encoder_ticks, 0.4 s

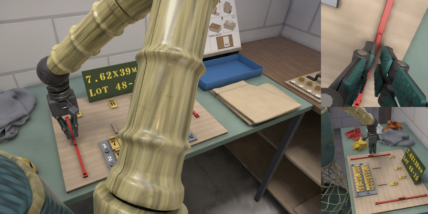R joints 137 7 54 120 -52 -49 44, 511 119 68, 0 0 -100, -64 77 0, 12. Torso joints 498. Base. Camera -9 -295 632, 78 15 -61, 21 -98 2
3612,2127,2664,3418,1453,1485,2548,12,498,0,0,2048

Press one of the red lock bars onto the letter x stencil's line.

3615,2127,2658,3433,1447,1498,2555,15,498,0,0,2048
